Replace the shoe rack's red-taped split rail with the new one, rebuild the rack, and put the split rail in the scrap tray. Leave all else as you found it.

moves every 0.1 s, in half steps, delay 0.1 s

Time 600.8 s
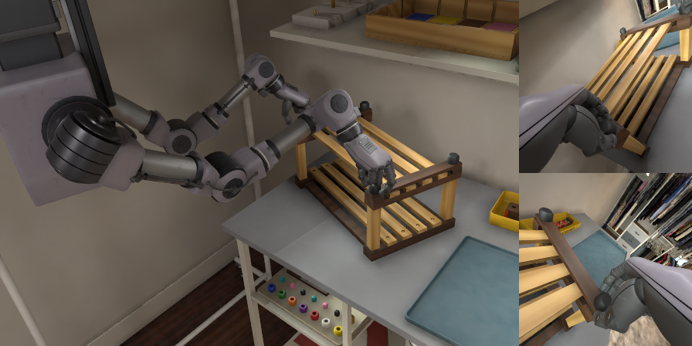C533 R552673497500600500577500436036t515521624i523573625m505573625r489540566l473538559e463645478 L510673587500600500400500507021t516472624i522436625m505435625r489460564l473462558e425655549

L500498500500572500500t498480493i499511497m500509496r500500497l500500498
L500498500498548500500t496478493i499513496m500510496l500500498
Li499515495r500500497l500500498
Lt496480493l500500498
Li499516495r500499497l500499498
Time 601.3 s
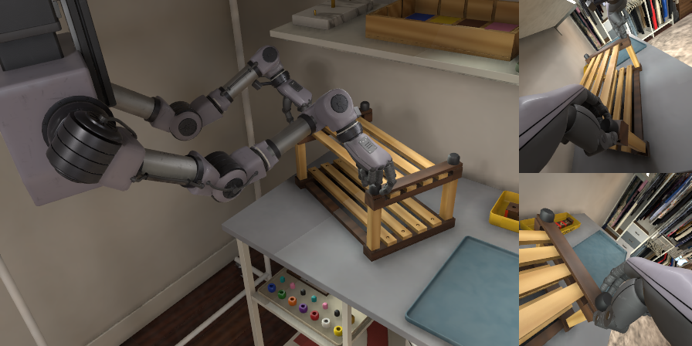C533 R553673497500600500577500436036t515521624i523573625m505573625r489540566l473538559e463645478 L511673587501600501415500553020t518470624i522433625m505437625r489460560l473462555e428648559

Rt500498500i500501500m500501500 Lt497485495i499512497m500507497
Lt499495499i500504499m500502499r500500501l500500501
Lt501500500i500499500m500499500
Lt500501500
Lm500499500
Lt500501500i500499500
Lt500503500i500497500m500497500
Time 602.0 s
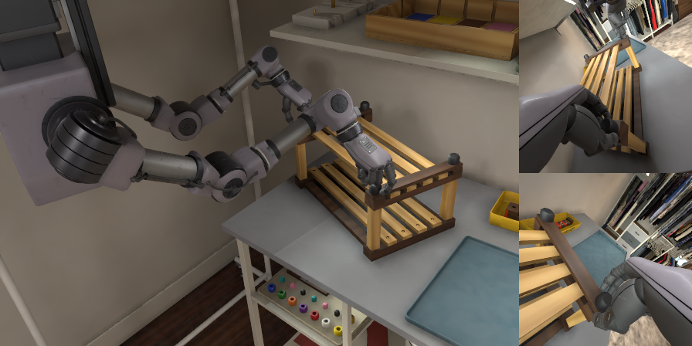C533 R553673497500600500577500436039t515520624i523573625m505573625r489540566l473538559e463645478 L511673587501600501415500553024t518472624i522431626m505434625r489460559l473462555e428647559

Lt499507500i501494500m500492500r500500502l500500501
Lt498508500i500496500m500491500r500501504l500500503
Lt498505500m500494500r500500505l500500504
Lt498502500m500499500r500500504
Lr500500503l500500502
